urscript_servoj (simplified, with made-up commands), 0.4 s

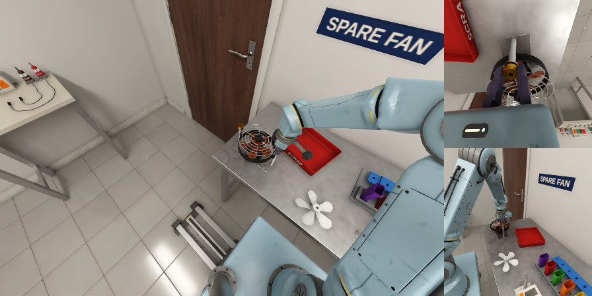R joints -16 29 34 114 -36 51 -43, 395 297 132, -1 0 -100, -100 -5 1, 23. Torso joints 485. Camera -8 232 660, 42 38 -83, 67 -74 0
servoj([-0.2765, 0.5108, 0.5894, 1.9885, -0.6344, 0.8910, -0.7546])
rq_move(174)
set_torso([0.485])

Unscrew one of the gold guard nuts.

servoj([-0.1028, 0.5704, 0.8036, 1.9956, -0.8037, 0.9408, -1.5553])
rq_move(254)
